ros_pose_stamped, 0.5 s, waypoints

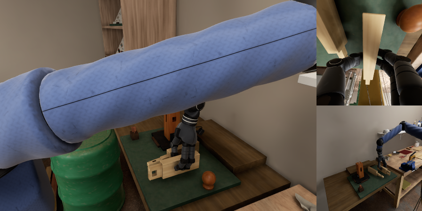R 612 -204 76, -25 9 -97, -34 -94 0, 24, tips 0 -23 176, 15 23 178, -15 23 178. Base. Camera 104 -658 606, 62 69 -38, 74 -68 -2
pose: {position: {x: 0.6120, y: -0.2037, z: 0.0760}, orientation: {x: -0.976, y: 0.172, z: 0.130, w: 0.021}}
gripper: {position: 0.0240}
thumb: {thumb_x: 0.0000, thumb_y: -0.0234, thumb_z: 0.1759}
index: {index_x: 0.0152, index_y: 0.0230, index_z: 0.1779}
middle: {middle_x: -0.0152, middle_y: 0.0231, middle_z: 0.1779}
base: {forward: 0.0000, left: 0.0000, turn_left: 0.000}

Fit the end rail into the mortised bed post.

pose: {position: {x: 0.6114, y: -0.1584, z: 0.1192}, orientation: {x: -0.890, y: 0.436, z: 0.118, w: 0.054}}
gripper: {position: 0.0091}
thumb: {thumb_x: 0.0000, thumb_y: -0.0022, thumb_z: 0.1669}
index: {index_x: 0.0152, index_y: 0.0051, index_z: 0.1718}
middle: {middle_x: -0.0152, middle_y: 0.0052, middle_z: 0.1719}
